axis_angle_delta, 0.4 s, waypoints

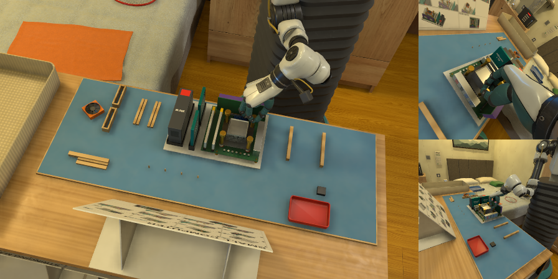R 448 -310 98, 1 0 -100, 11 -99 0, 0, tips 24 43 121, 23 54 124, 4 59 125, -10 43 55, -22 42 51. Base. Camera 1174 -599 1113, -54 12 -83, 14 99 5

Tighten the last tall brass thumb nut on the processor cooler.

position: -0.2 0.0 0.0; rotation: 0.03 0.03 -1.00 9.0; thumb: -0.6 1.3 -0.5; index: -0.2 -0.8 -0.3; middle: 0.1 -1.2 -0.5; ring: 0.0 0.0 0.0; little: 0.0 0.0 0.0
base: 0.0 -0.1 0.0
